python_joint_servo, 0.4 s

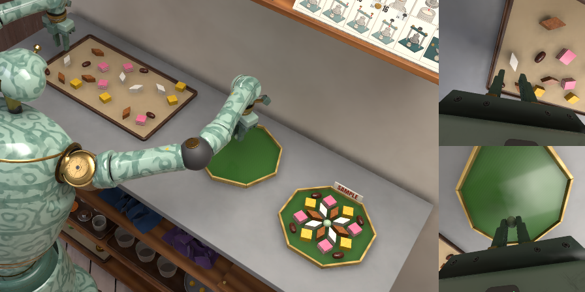R joints 144 63 -121 68 -115 116 -12, 578 -530 92, -1 1 -100, -44 -90 0, 19. L joints 125 32 -94 67 141 -121 74, 668 238 97, 0 1 -100, -5 -100 0, 31. Torso joints 122. Base. Camera -581 -902 1377, 63 23 -74, 43 -90 8
right.servo_j([2.510, 1.100, -2.116, 1.180, -2.004, 2.032, -0.202])
right.gripper.move(0.019)
left.servo_j([2.180, 0.553, -1.640, 1.173, 2.465, -2.117, 1.300])
left.gripper.move(0.031)
torso.move(0.122)
base.move(0.000, 0.000, 0.000)

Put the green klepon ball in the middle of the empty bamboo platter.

right.servo_j([2.507, 1.097, -2.122, 1.155, -2.012, 2.031, -0.214])
right.gripper.move(0.017)
